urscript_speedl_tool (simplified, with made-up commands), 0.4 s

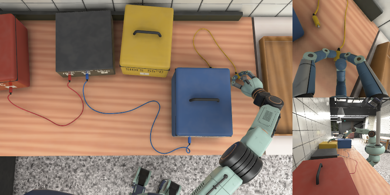R 474 1169 327, -20 67 72, 95 -4 30, 14, tips 0 -22 139, 1 2 143, 18 -11 96. Base. Camera 1192, 1 98 18, 100 -2 0

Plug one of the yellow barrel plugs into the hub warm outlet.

speedl(in_tool([-0.015, -0.001, 0.013, 0.00, 0.00, 0.00]), a=5)
rq_move(232)
set_thumb([0.000, 0.000, 0.000])
set_index([0.000, 0.000, 0.000])
set_middle([0.000, 0.000, 0.000])
set_base([0.000, 0.000, 0.000])
